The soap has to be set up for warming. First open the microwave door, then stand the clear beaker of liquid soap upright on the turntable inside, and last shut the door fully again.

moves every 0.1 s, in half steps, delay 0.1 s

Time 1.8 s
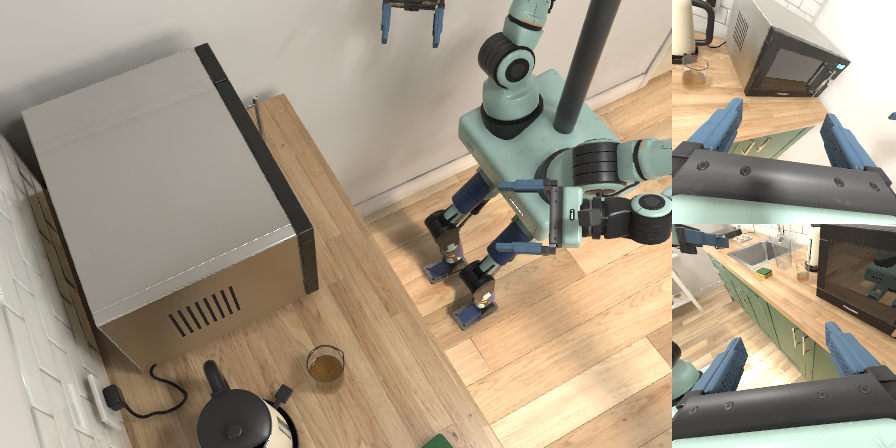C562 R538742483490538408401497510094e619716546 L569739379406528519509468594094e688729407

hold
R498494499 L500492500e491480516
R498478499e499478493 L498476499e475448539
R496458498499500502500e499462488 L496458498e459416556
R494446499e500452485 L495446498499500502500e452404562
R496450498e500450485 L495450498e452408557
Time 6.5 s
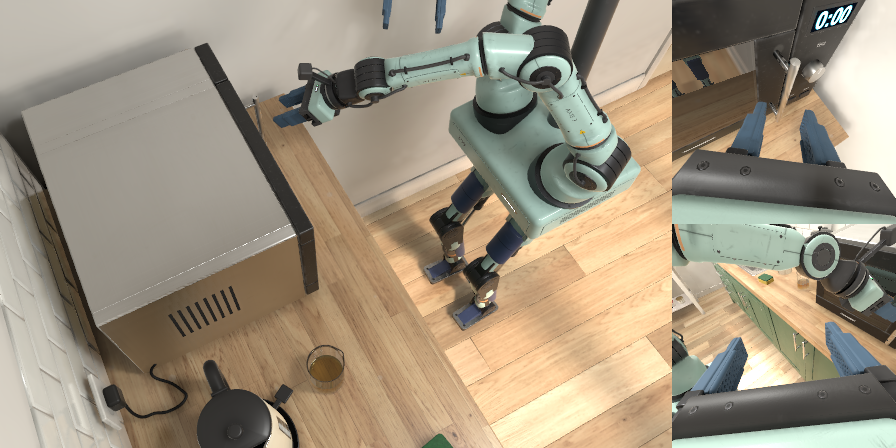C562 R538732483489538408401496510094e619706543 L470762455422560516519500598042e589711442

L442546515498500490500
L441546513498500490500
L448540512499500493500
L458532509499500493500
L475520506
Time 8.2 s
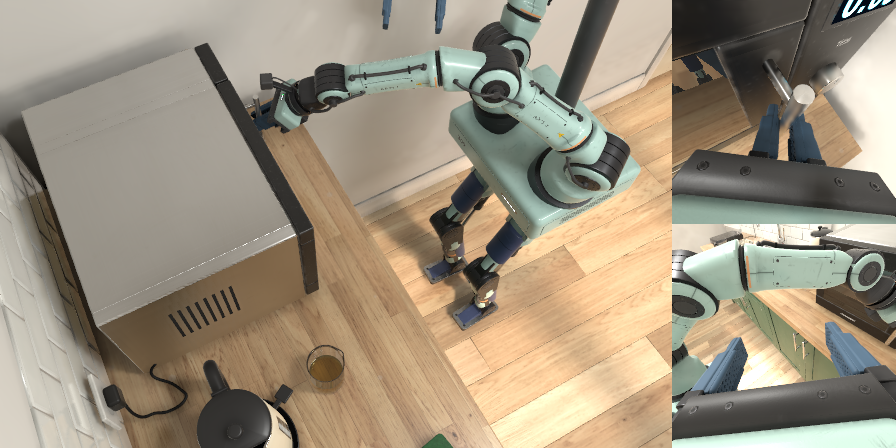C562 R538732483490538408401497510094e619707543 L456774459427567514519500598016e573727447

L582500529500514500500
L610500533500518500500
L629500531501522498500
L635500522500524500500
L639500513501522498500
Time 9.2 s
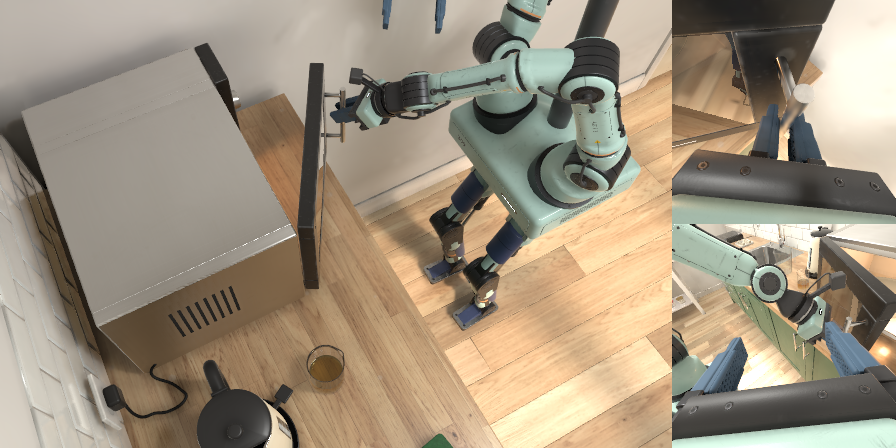C562 R538732483490538408401497510094e619706543 L503774464433566534545500589016e605702427

L633500460498522499500
L630500452500522500500
L628500442501522498500
L622500435501524498500
L617500426500522500500
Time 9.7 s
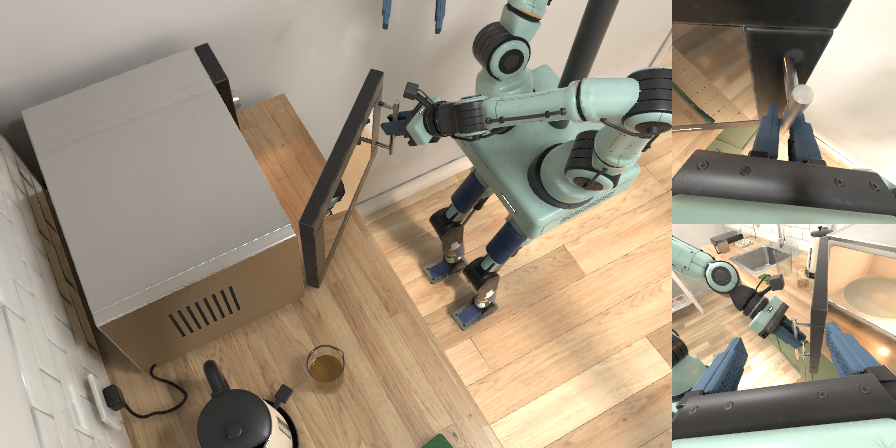C562 R538732483490538408401497510094e619706543 L530774454440567544559500581016e626700409

L612500419500522500500
L606500412500522500500
L601502405500522500500
L595502398500522500500
L587502392498522499500
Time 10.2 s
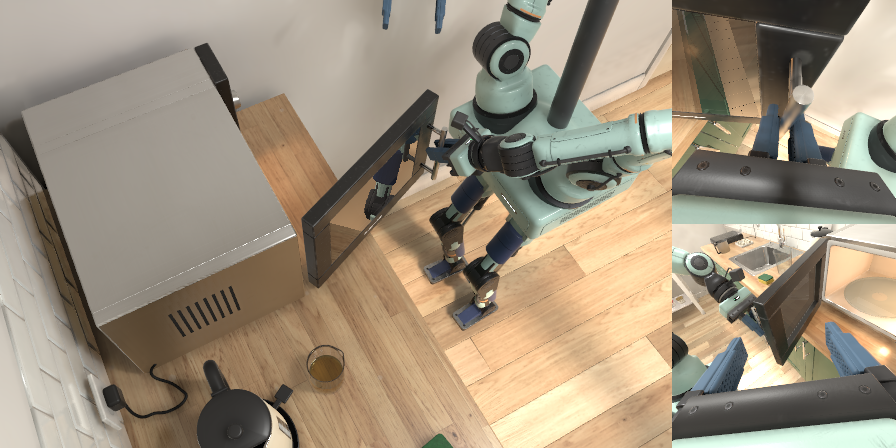C562 R538732483490538408401497510094e619706543 L553774437448566554572500569016e650704400

L580502387498522499500
L571502387498520499500
L561502391501518498500
L547502403501516498500
L536502422500512500500
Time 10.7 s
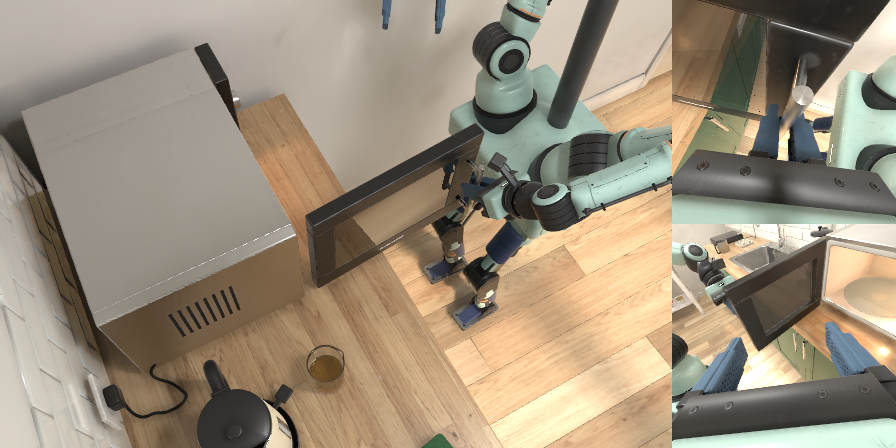C562 R538732483490538408401497510094e619707543 L568774414457566561582500558016e660708399

L525502441498510499500
L515502463
hold
hold
hold
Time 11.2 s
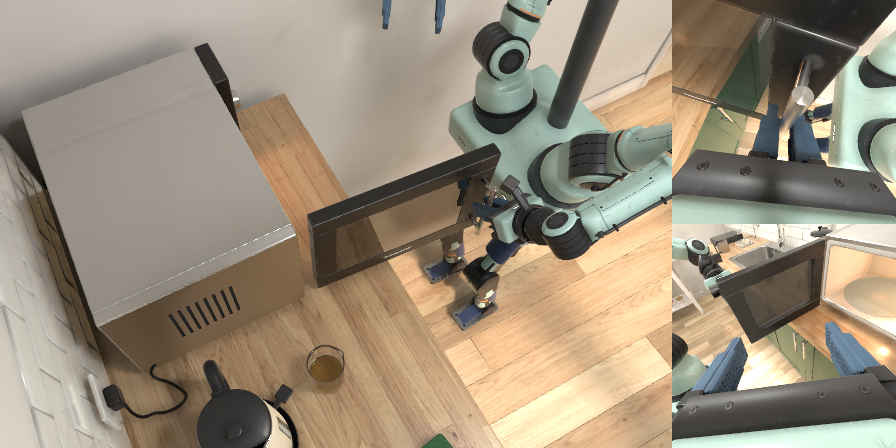C562 R538732483490538408401497510094e619706543 L571774405460567563585500553016e657707399

L503502499
hold
L503502499500500500540
L503502499500500500540
L503502499500500500540
L500500500500500500540
L500500500500500500535
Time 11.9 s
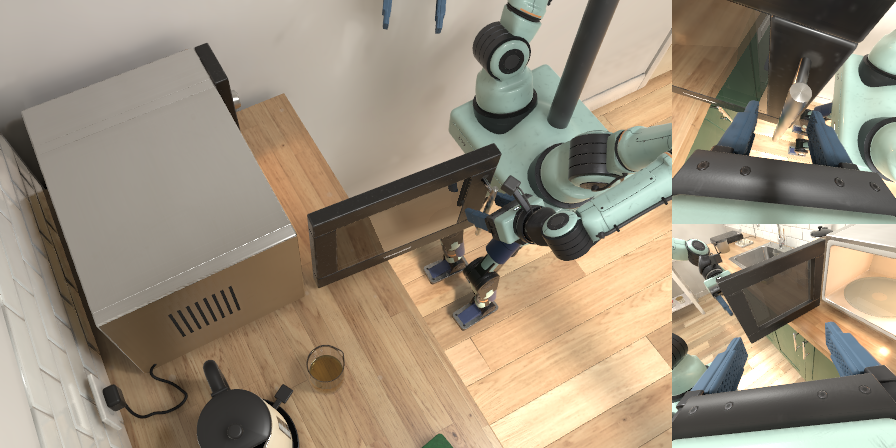C562 R538732483490538408401497510094e619707543 L572774405461567563585500553073e657707399

hold
L502494490500498500500
L508482473499496497500
L505474450497492497500
L498476428494488495500
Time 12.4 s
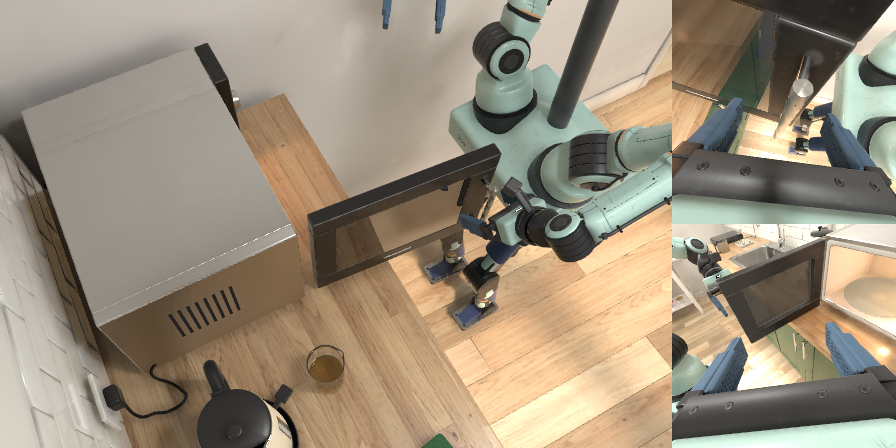C562 R538732483490538408401497510094e619707543 L572773402460567563584500554094e657707399

L482490415492482494500
L468502411490478493500
L453516406491474491500
L440528400489470491500
L426538393491466491500
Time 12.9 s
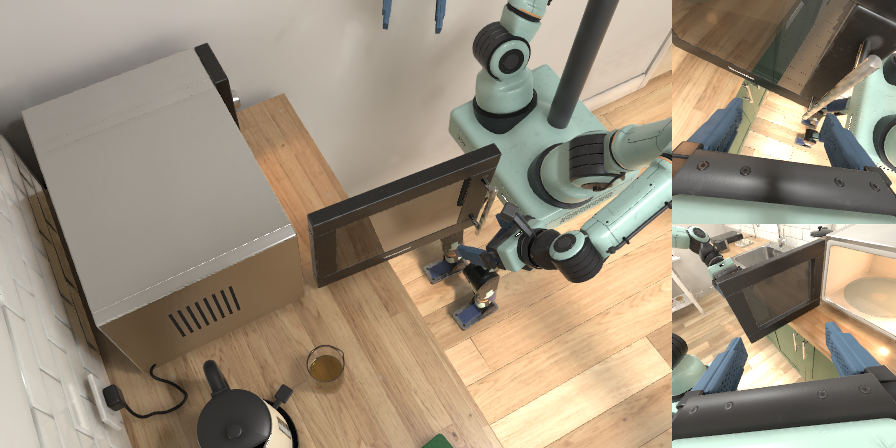C562 R538732483489538408401496510094e619707543 L567772385455572553576499565094e650705399

L416544391494462495500
L410550393496462498500
L407554396501462503500
L403554399504462511500
L401554404509462519500e382554464
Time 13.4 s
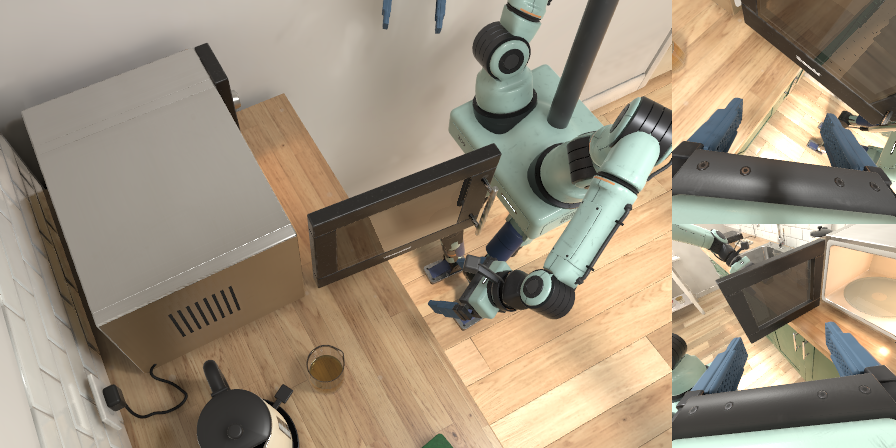C562 R538732483489538408401496510094e619707543 L550781363446575538557499582094e622705398

L404548412513464528500
L411542422515468533500
L420534430516470538500
L428528436514472542500
L435522440513472543500
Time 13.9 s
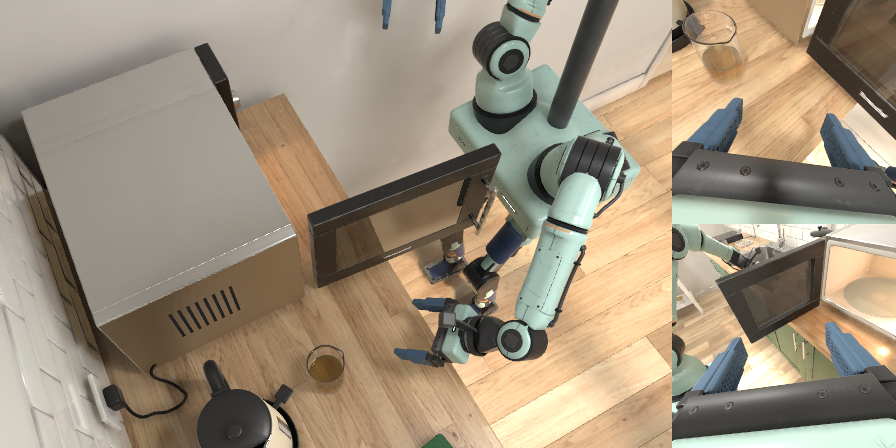C562 R538732483489538408401497510094e619706543 L531790346425559530537499593094e603718389

L441518442513474543500
L446514445511474543500
L452510445508474539500
L461506451507474534500
L471502458505478528500
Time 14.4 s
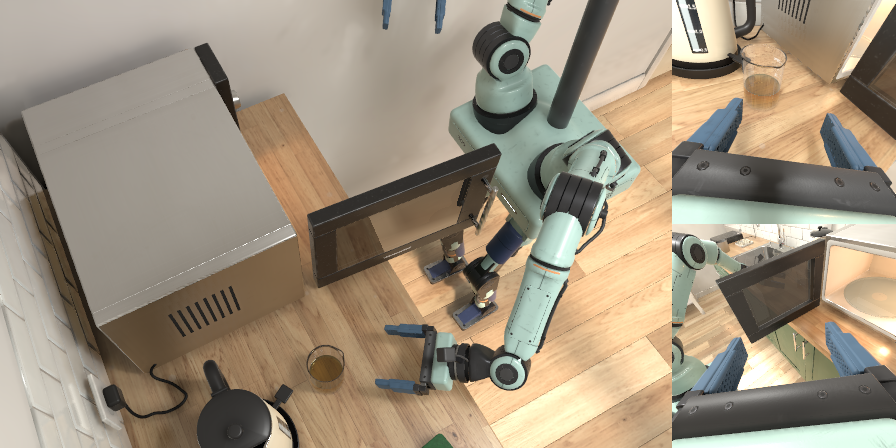C562 R538732483489538408401497510094e619706543 L519794334407532518519500598094e598729379

L480500471502484519500
hold
L496498494500496504500
hold
hold
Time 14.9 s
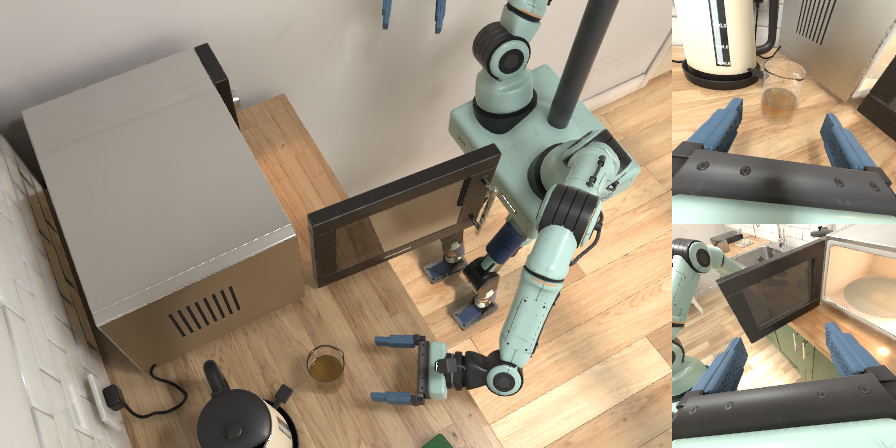C562 R538732483490538408401497510094e619706543 L516794329403522510511500599094e597734376

hold
L484510501500494500500
L467518505500490500500
L447526506500484500500e469512514
L434526505500484500500e461516517
L428524504500484500500
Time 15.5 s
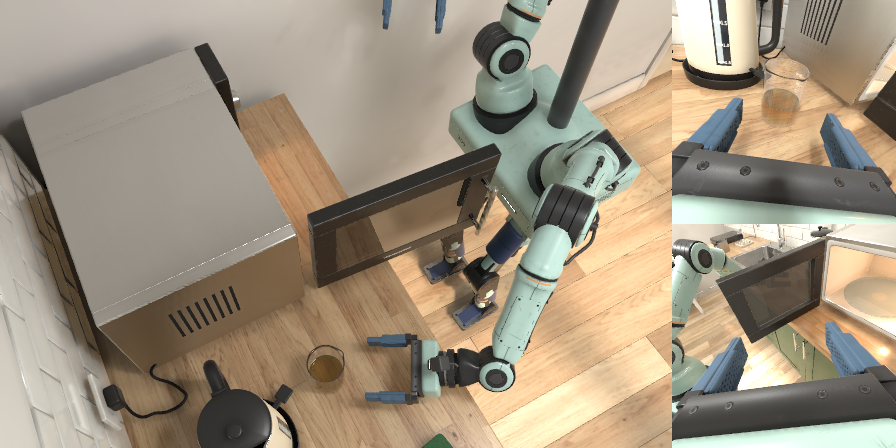C562 R538732483489538408401497510094e619706543 L512796330402521506506500600094e595735377

L424520503500486500500
L422518502500488500500
L425516501
L432512500500494500500
L444508498
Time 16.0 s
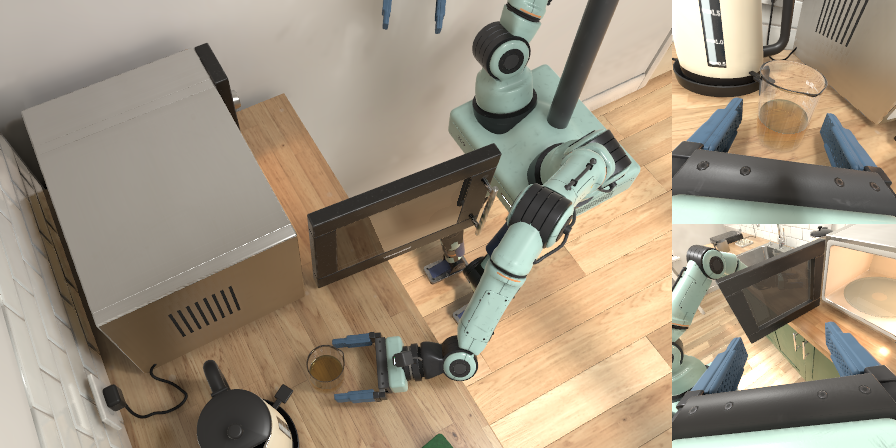C562 R538732483489538408401497510094e619706543 L496801330402521497497500600094e586740380

L462504500
hold
hold
hold
L501500498500500500460
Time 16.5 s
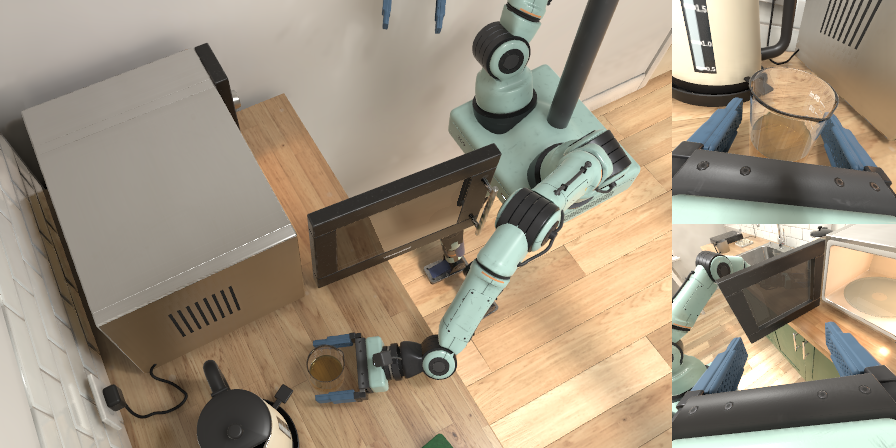C562 R538732483489538408401497510094e619706543 L489802330402521495495500600094e583744380

L503502499500500500460
L503502499500500500460
L503502499500500500490
L500502500500500500490
L500502500500500500490
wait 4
L500482500
L501458503
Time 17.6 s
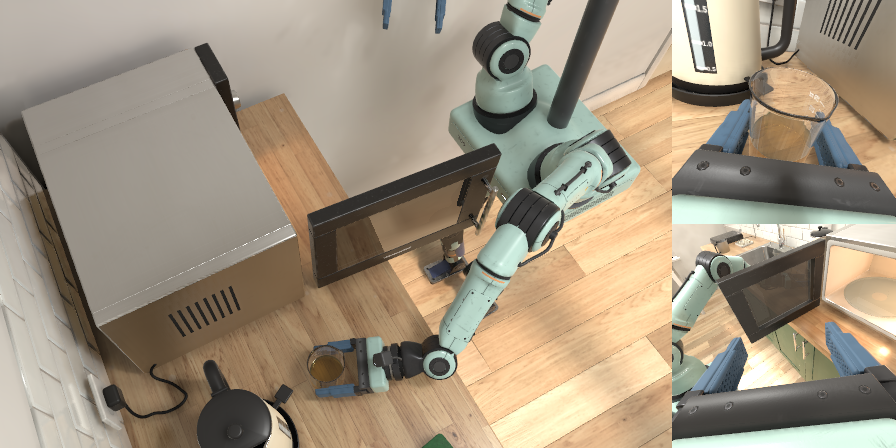C562 R538732483490538408401497510094e619706543 L489802330402521495495500600071e583744380

L499420506
L499392513499498502500e522432530
L499374522e529422537
L498366528500496500500
L498362532500496500500
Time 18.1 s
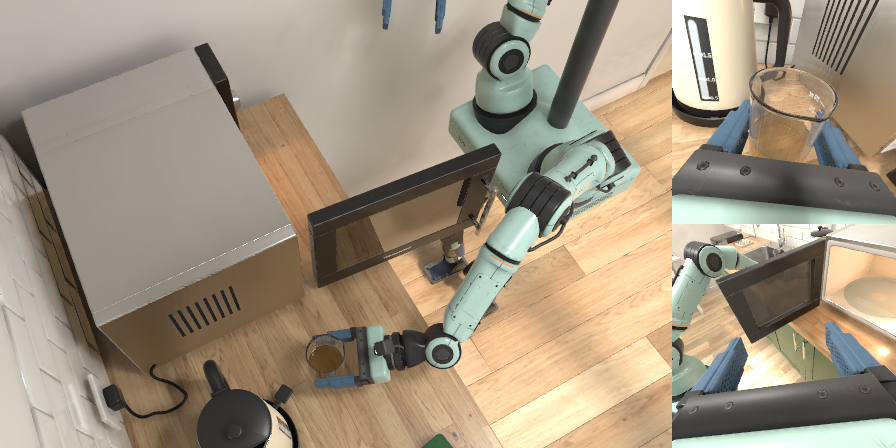C562 R538732483490538408401497510094e619706543 L489787332402521494494500600071e587735384

L499362537500496500500
L499362541500496500500
L500366548500496500500
L499368555500496500500
L498372561499496502500
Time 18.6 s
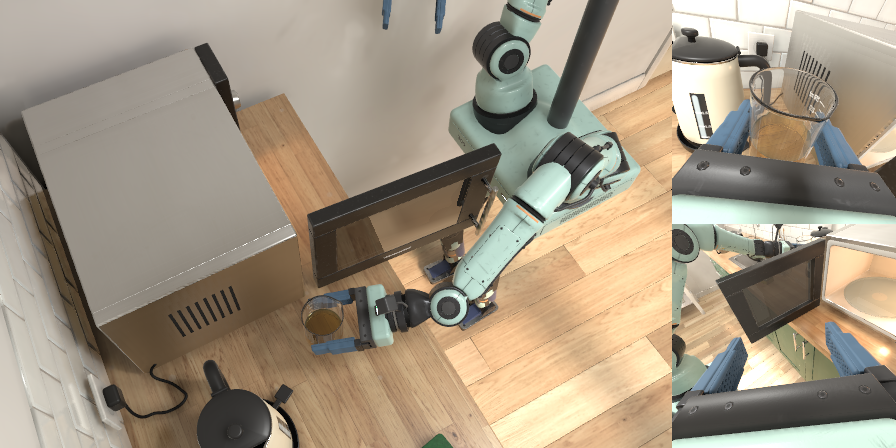C562 R538732483490538408401497510094e619706543 L488759340403521492491500600071e596719393

L497376569
L495380577500496500500e543456546
L494388585500496500500
L492394593500496500500
L491406601499494502500
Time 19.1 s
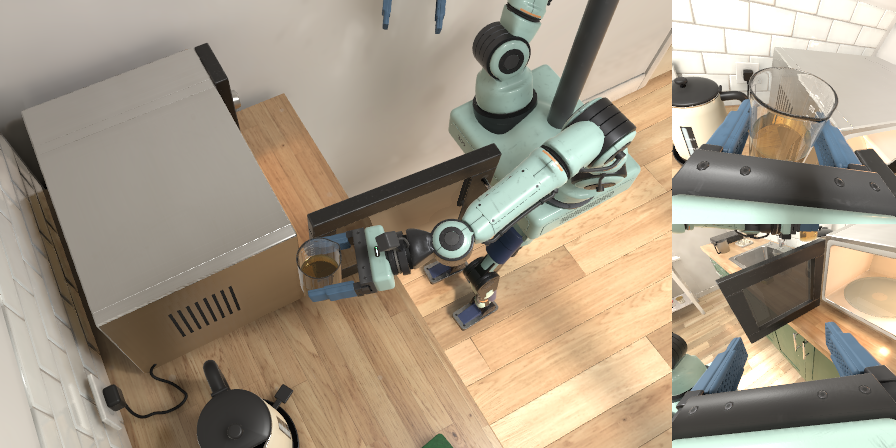C562 R538732483490538408401497510094e619707543 L488733354403521489489500599071e606708402

L489420611499492502500
L485442619500490500500
L485464623502488501500
L483492624502484501500
L484518622502480501500
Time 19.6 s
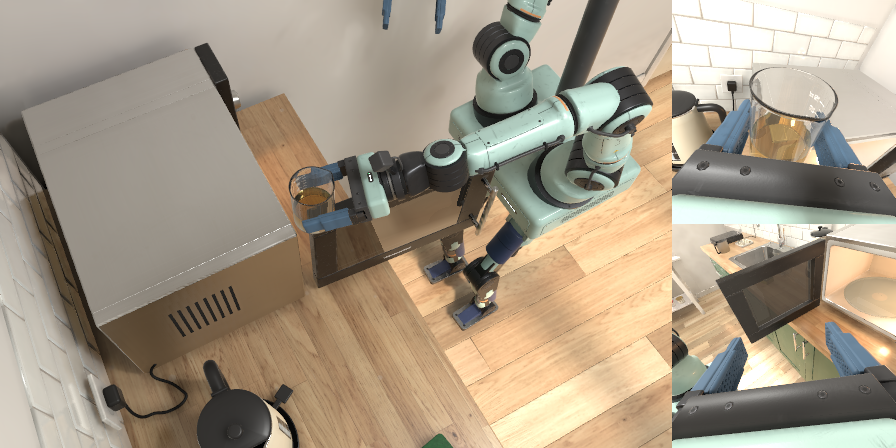C562 R538732483490538408401497510094e619707543 L485718377404521483483500598071e612702413

L482546615500476500500
L483568604500474500500
L483590589500472500500
L484606574500470500500
L483620556498470499500e437528579
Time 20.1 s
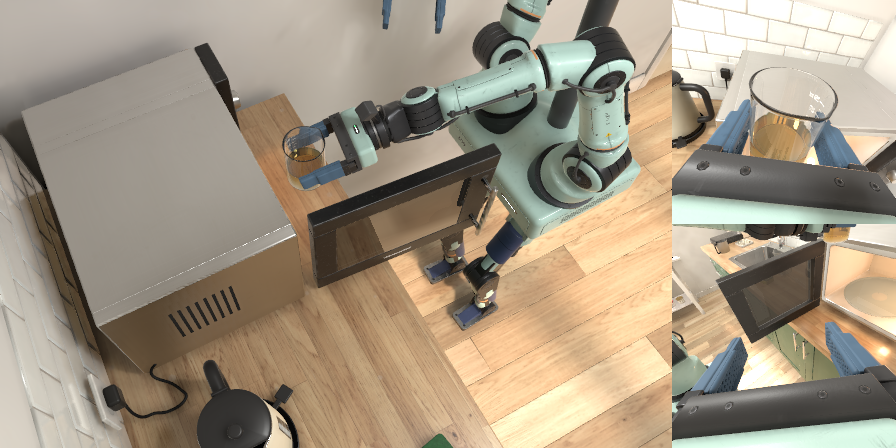C562 R538732483490538408401497510094e619707543 L482728400408521467467499594071e608701431

L483630543498470499500e429540582
L483634527500472500500e422550579
L486636516500472500500
L488626503500476500500
L489616495500478500500
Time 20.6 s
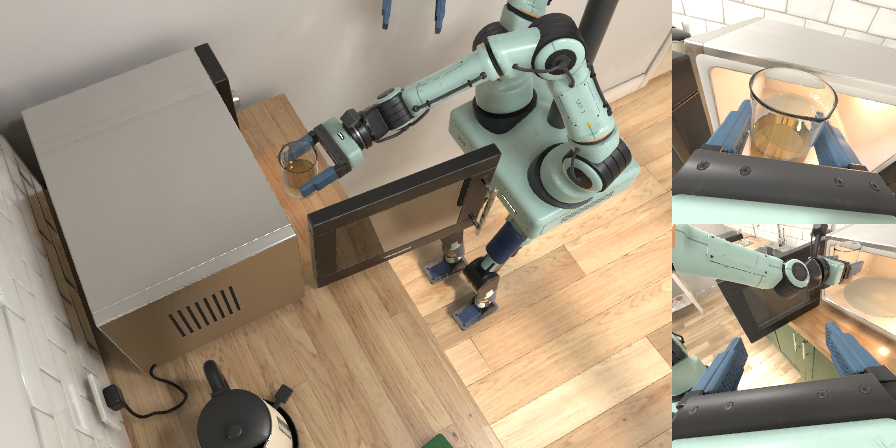C562 R538732483489538408401497510094e619707543 L478754409417521449447500585071e594709447

L491594491500482500500
L493572490500486500500
L496542494
hold
hold
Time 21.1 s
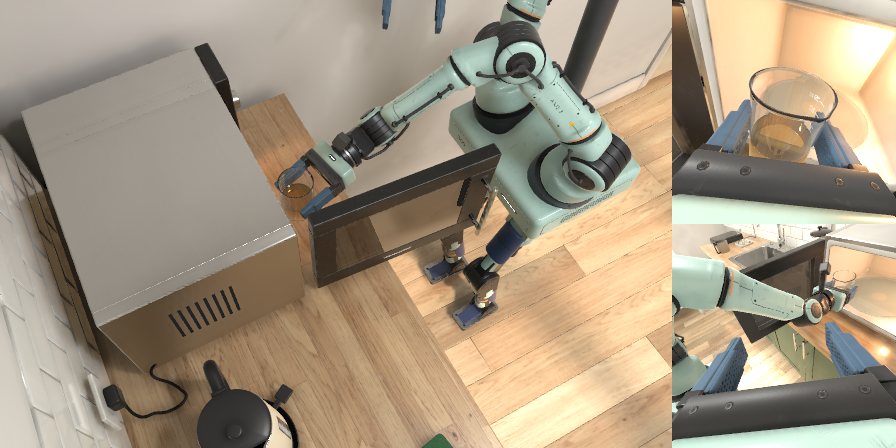C562 R538732483489538408401497510094e619707543 L476773408424521439437500578071e583719453

hold
L486510498500506500500
L469522495500514500500
L445534490500520500500e463530479
L428536489500524500500e453540472
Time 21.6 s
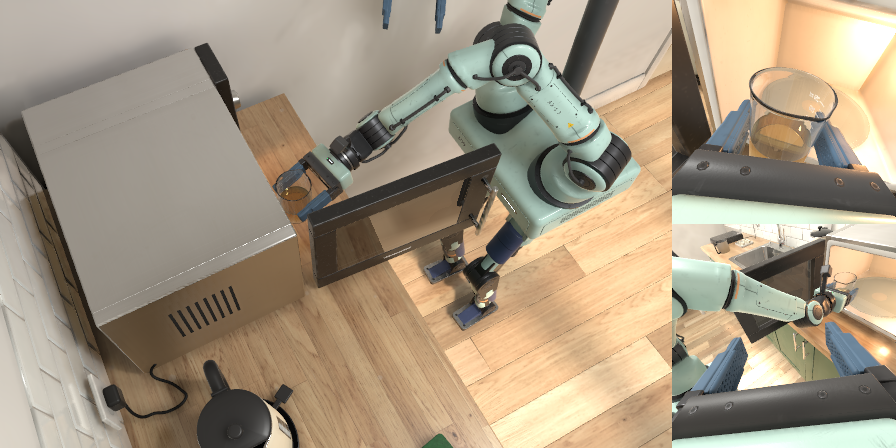C562 R538732483489538408401497510094e619707543 L474775407423521440439500579071e581721453

L415534489500522500500e448548461
L410530490500520500500e446550445
L408526489500518500500
L409520487500516500500
L409516487500514500500
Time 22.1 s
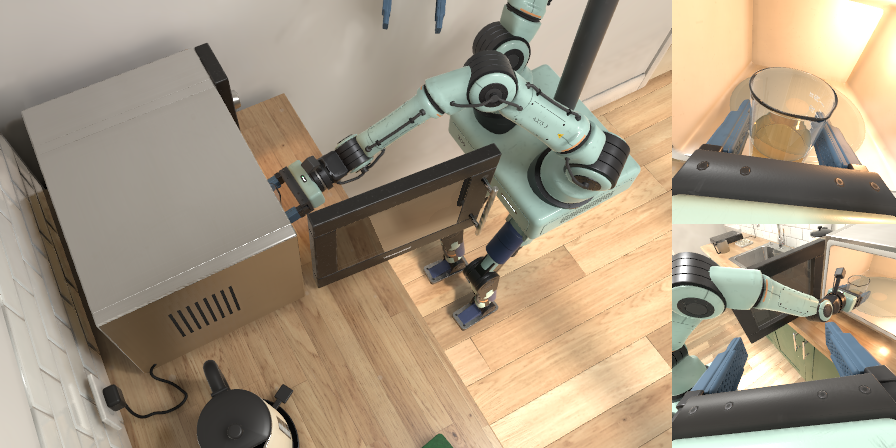C562 R538732483489538408401497510094e619707543 L457782405415521452451500587071e570730444

L413516489500512500500
L417514488499510502500
L424512489499510502500
L434512490
L446510493500506500500e473582488
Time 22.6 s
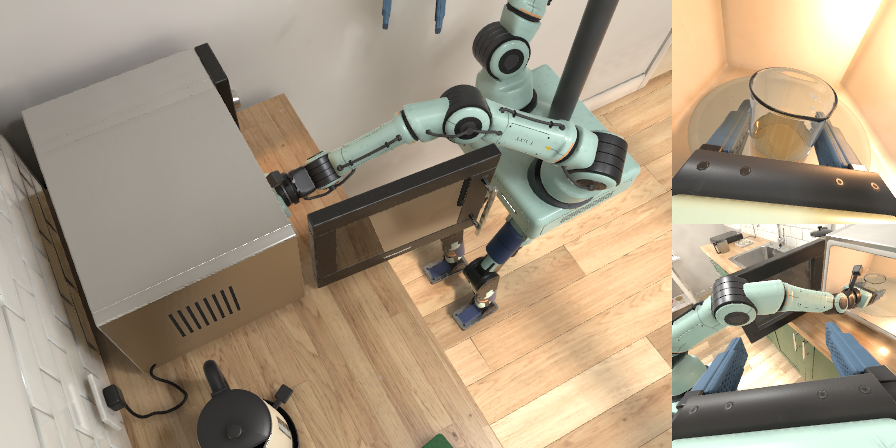C562 R538732483489538408401497510094e619707543 L439786402411521459458500591071e561746438

L465508499
hold
L493498506
hold
hold
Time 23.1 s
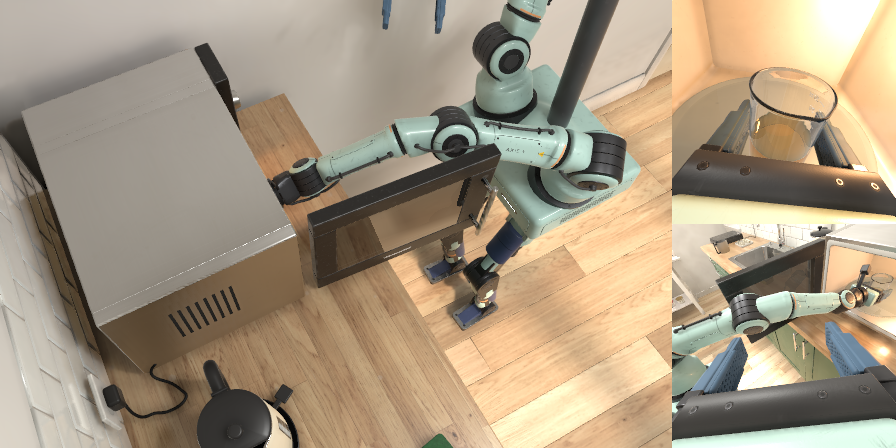C562 R538732483489538408401497510094e619707543 L432788401410521462461500592071e557757436

hold
L500500500
L500506500
L500510500
L500514500
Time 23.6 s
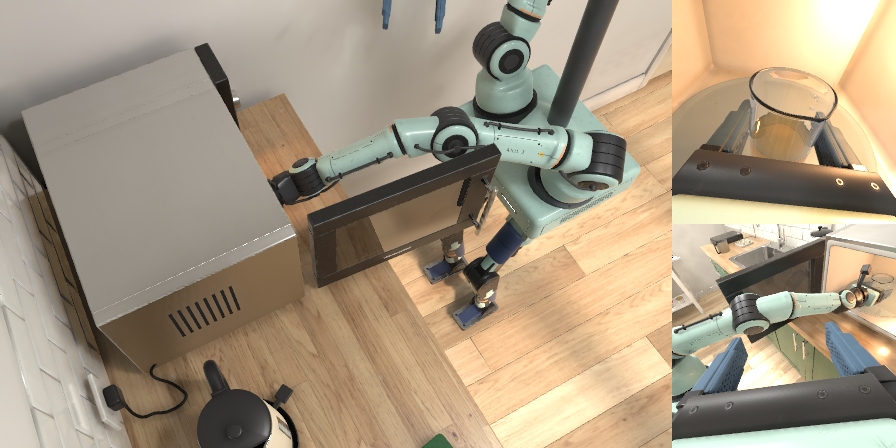C562 R538732483490538408401497510094e619707543 L432788401410521462461500592071e557758436

L500514500
L500516500
L500500500
hold
hold
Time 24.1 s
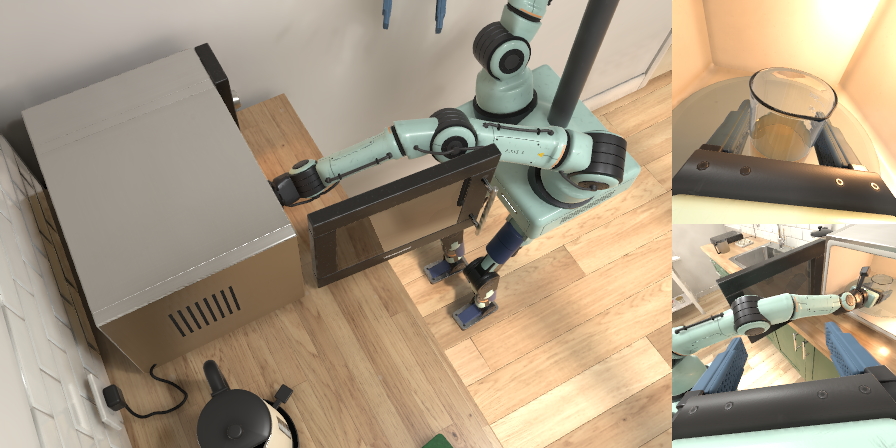C562 R539732483489538408401496510094e619707543 L432789401410520462461500592071e557759436

hold
hold
hold
L500500500500500500522
hold
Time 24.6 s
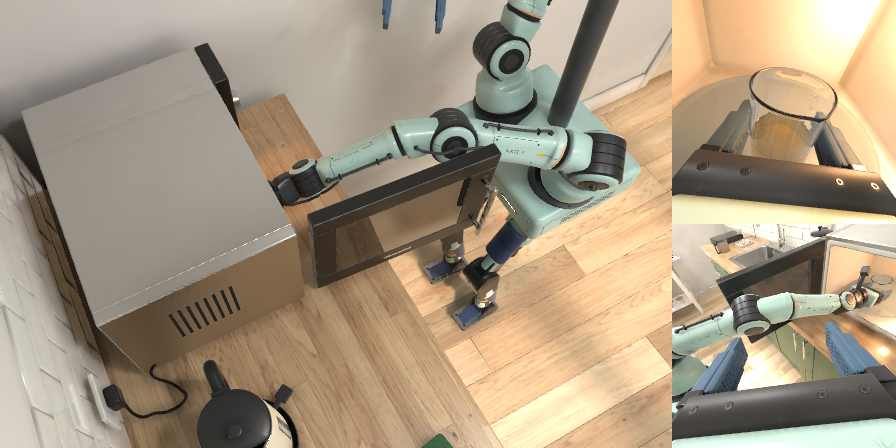C562 R538732483490538408401497510094e619707543 L432789401410521462461500592071e557759436

hold
hold
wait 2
L520498505
L542494515e522430519
L573490527e540390509
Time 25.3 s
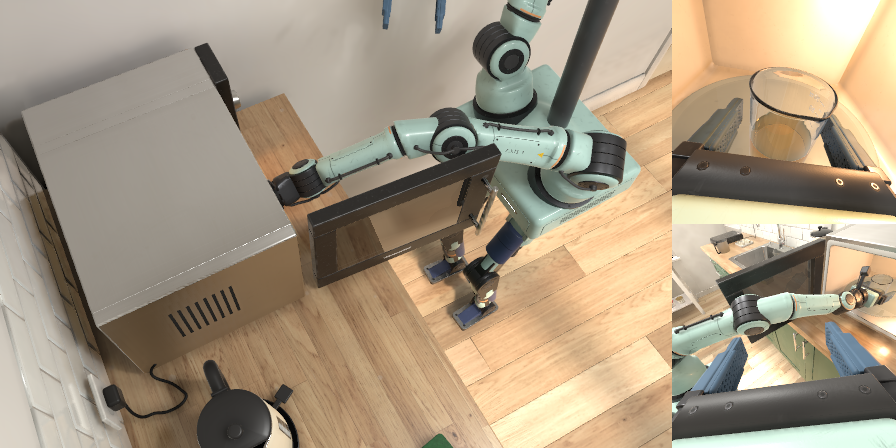C562 R538732483490538408401497510094e619707543 L433789401410521462461500592093e557758437

L592488540500502500500e551374484
L603486549e561376477
L604476552501504498500e565386483
L599460548502506495500
L591442537502508490500
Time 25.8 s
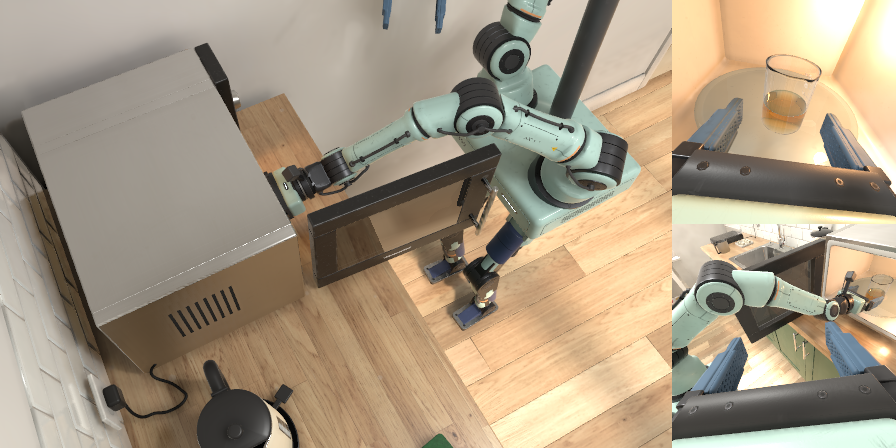C562 R538732483490538408401497510094e619707543 L450786408410521462461500592093e567734436

L582420527505510485500
L574402516506512483500
L566388506507512479500e600414497
L558386498506514478500e597428524
L549394494506512478500
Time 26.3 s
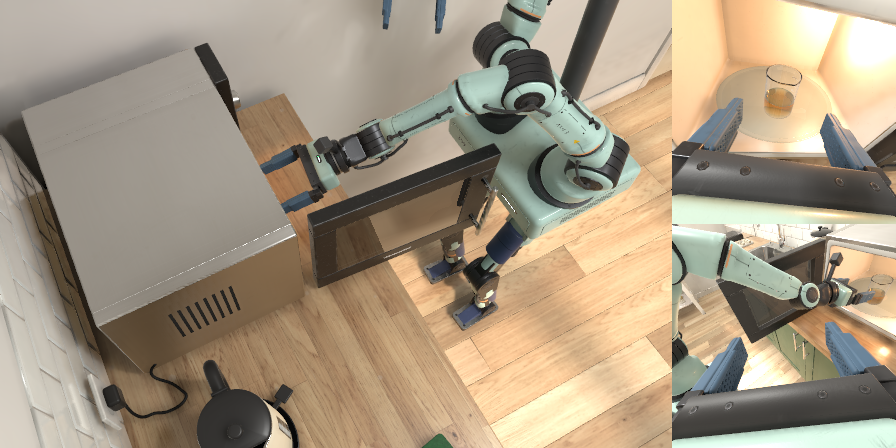C562 R538732483490538408401497510094e619707543 L468770414410531470468500595093e585714433

L544406491507512481500
L540410490505510485500
L548402482505510485500
L560398475504510482500
L572398463505508480500
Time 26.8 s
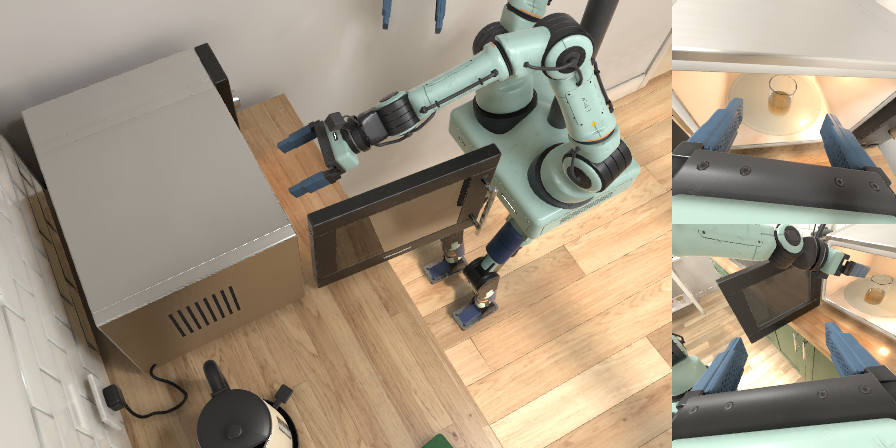C562 R538732483490538408401497510094e619707543 L477750412413544479477500597093e598707447

L582408452504506478500e533486509
L587422439505504476500
L594436429505502476500
L598454420505502476500
L602468412505502476500
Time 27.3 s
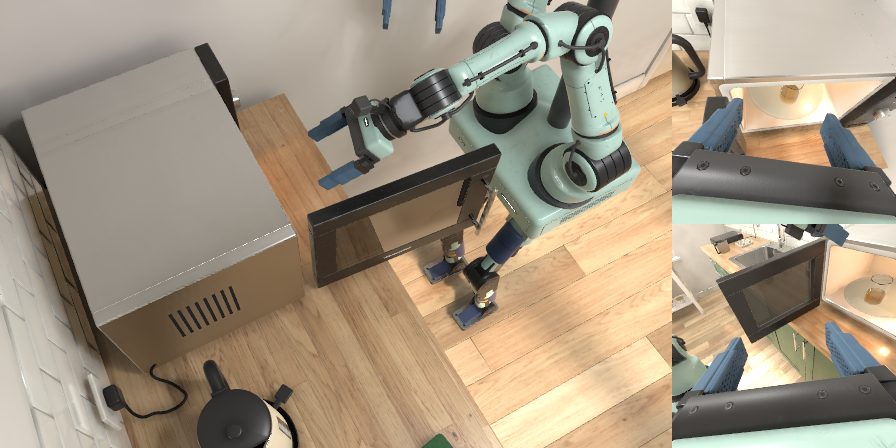C562 R538732483490538408401497510094e619707543 L494731403419557485482500598093e606704449

L602486406504502473500
L602502402504500471500
L601522403505500469500
L599538409506500468500
L590556423506500468500
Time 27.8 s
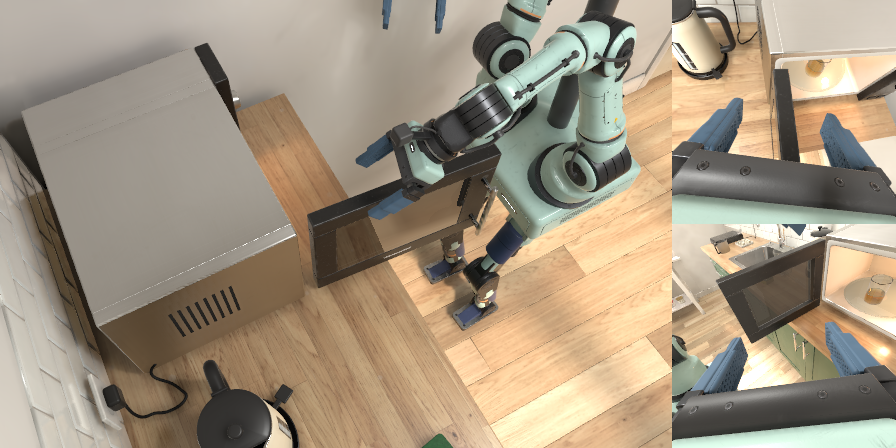C562 R538732483490538408401497510094e619707543 L515728385431572488483500599093e612700438

L581570438505500469500
L566582462504500471500
L553588480504500473500
L537580497504500478500
L524566505502500481500
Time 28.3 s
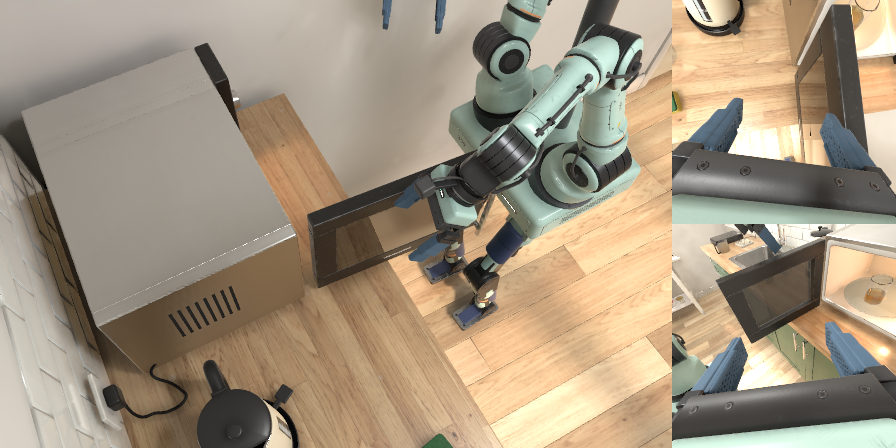C562 R538732483489538408401497510094e619707543 L531742373448585491483500599093e612700432

L511540505
L505520504
hold
hold
hold
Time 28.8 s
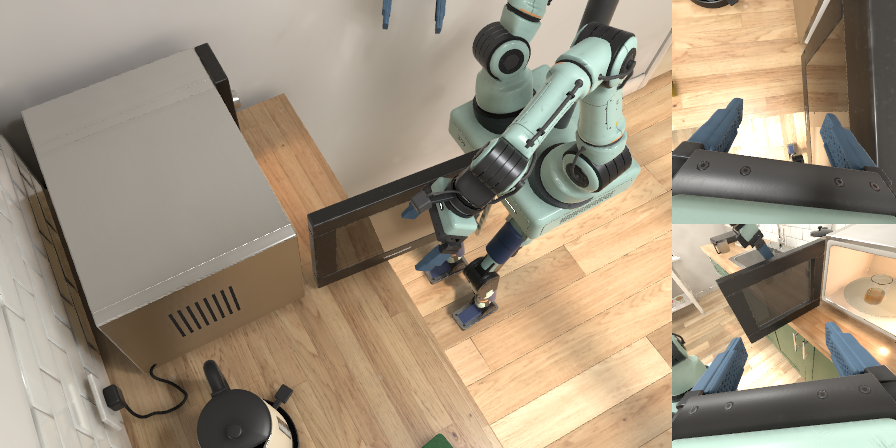C562 R538732483489538408401497510094e619707543 L534751373455589492484500599093e611700433

L493500519500502500500
L488500541
L482500573500506500500
L476500597500510500500
L466500612501514498500
L456500621501516498500
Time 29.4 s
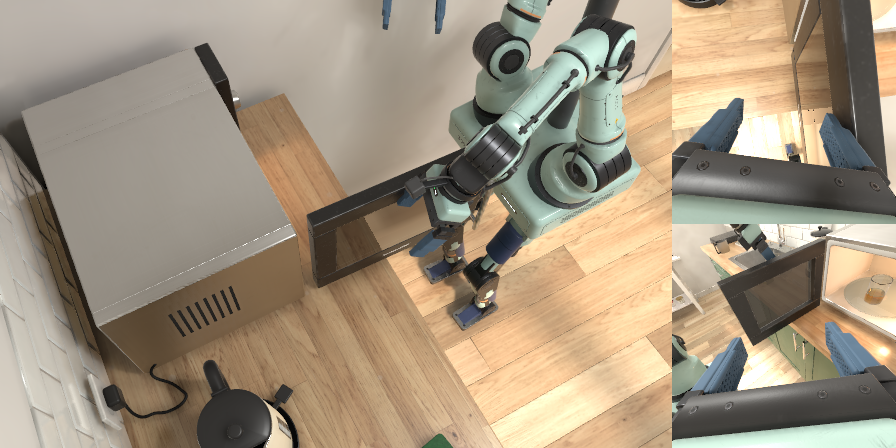C562 R538732482490538408401497510094e619707543 L531751382455589493486500599093e611700439

L443500615501516498500
L431500607501516498500
L419500595501516498500
L408500585501516498500
L399500572500516500500
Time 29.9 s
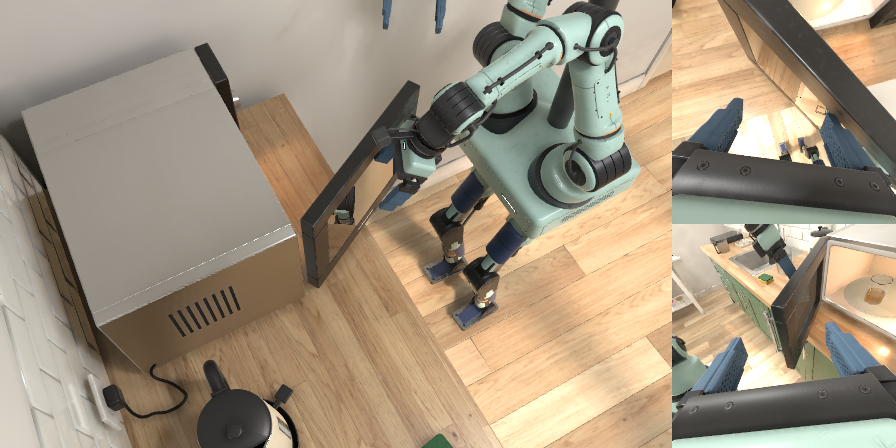C562 R538732483489538408401496510094e619707543 L520751406456590498497500600093e608703448

L393500561500514500500
L395500547500514500500
L400500536502514501500
L409502526502516501500
L418502522502516501500
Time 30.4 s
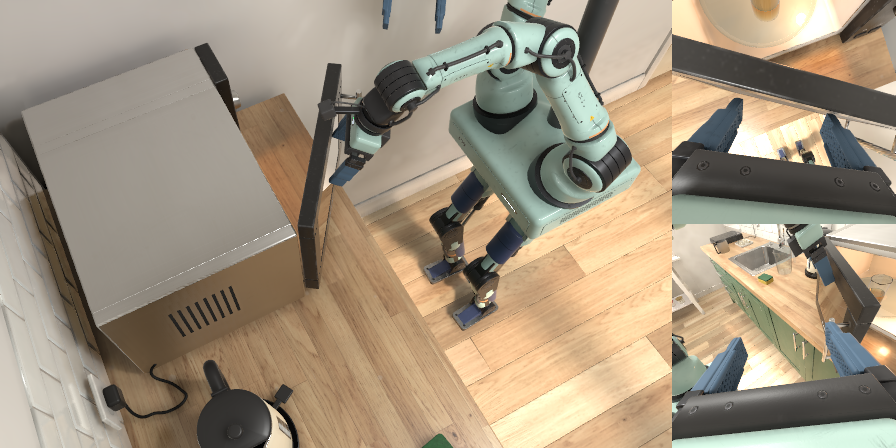C562 R538732483489538408401497510094e619707543 L498750418457590503508501600093e591711447

L424502516500518500500
L436500510500514500500
L448500503500510500500
L462500500502508501500
L477500498
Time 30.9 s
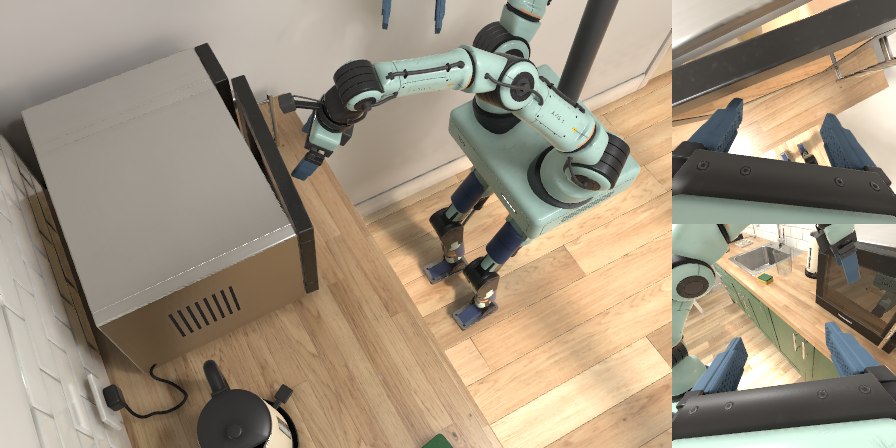C562 R538732483489538408401497510094e619707543 L483751421458590508518500598093e576723438

hold
hold
hold
hold
L513492506
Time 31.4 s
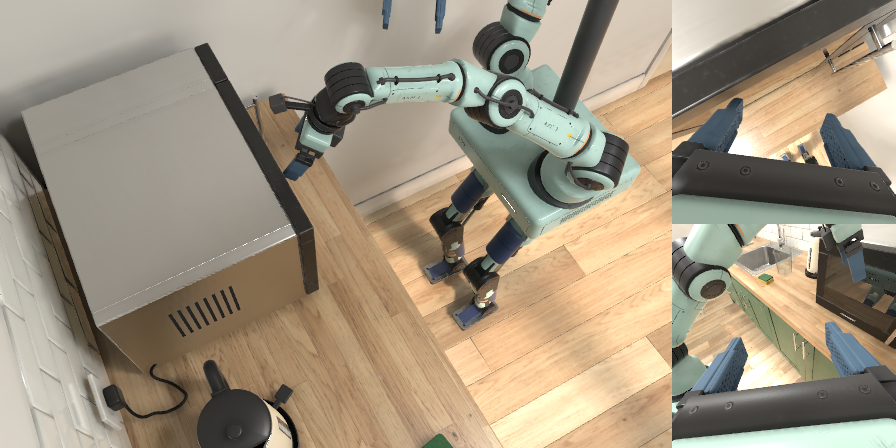C562 R538732483489538408401497510094e619707543 L480751421458590509520500598093e572727433

L530484512
L555470519
L574460525
L582456527498500499500
L581458526e578444547
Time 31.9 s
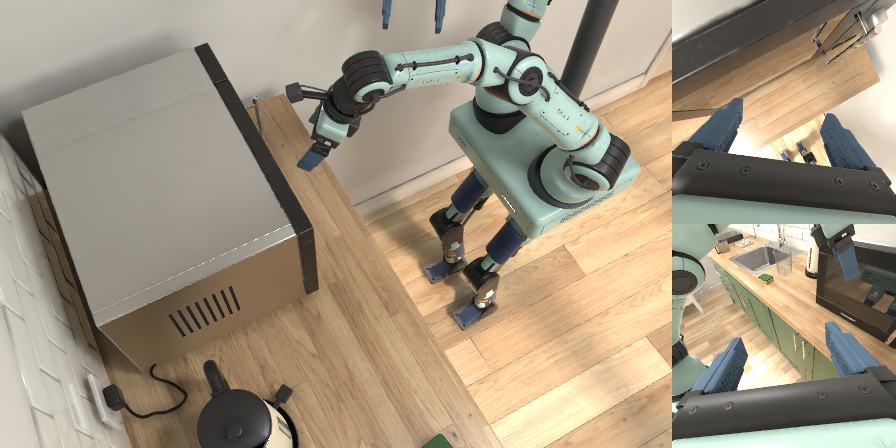C562 R538732483490538408401497510094e619707543 L489746424457590509520500598093e580719440

L567466522
L550472516
L531484510
hold
hold
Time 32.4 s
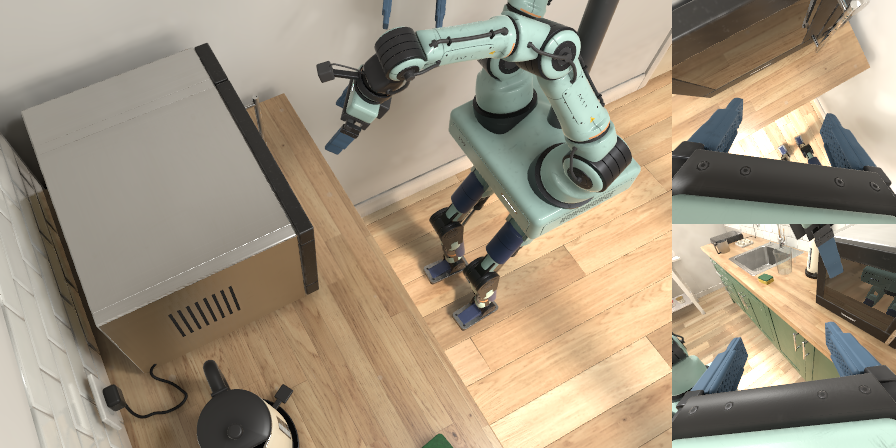C562 R538732483490538408401497510094e619707543 L501740428458590509520500598093e593710447

hold
hold
hold
hold
hold
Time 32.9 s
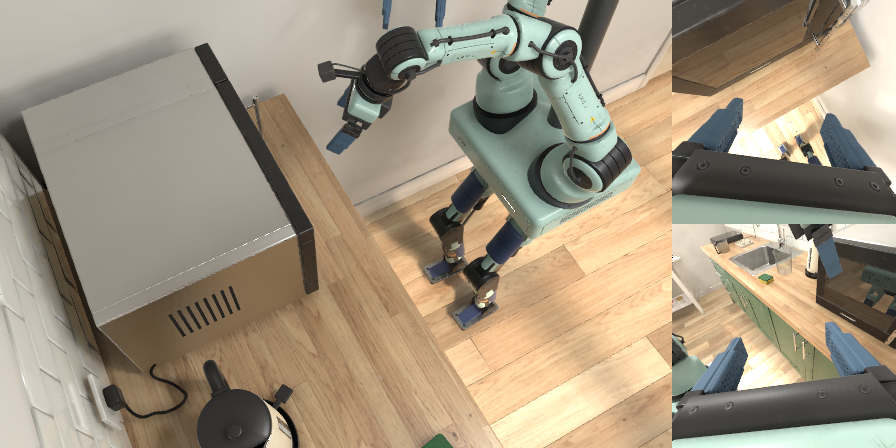C562 R538732483490538408401497510094e619707543 L501740428458590508520500598093e593710447

hold
hold
hold
hold
hold
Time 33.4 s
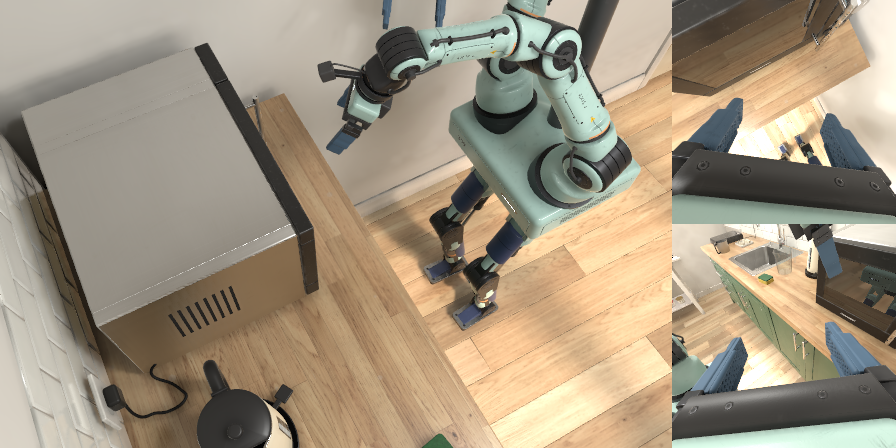C562 R538732483489538408401497510094e619707543 L501740428458590508520500598093e593710447

done
